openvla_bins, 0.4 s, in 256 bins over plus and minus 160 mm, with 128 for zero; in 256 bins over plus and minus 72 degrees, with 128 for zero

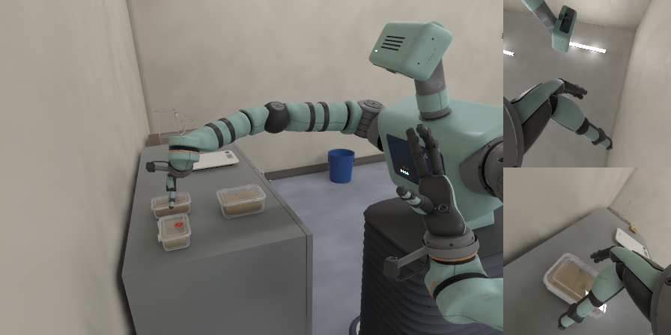R -235 89 915, -17 94 29, -27 -33 90, 81, tips 13 -22 98, 17 100 99, 3 99 100. L 208 -9 417, -65 -61 -45, -40 78 -48, 81, tips 13 10 103, 18 -89 104, 3 -90 105. Camera 443, -6 -93 -36

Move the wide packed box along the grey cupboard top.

163 92 114 128 128 128 255 127 129 128 129 129 128 128 128 128 128 128 128 128 128 128 255 128 128 128 128 128 128 128 128 128
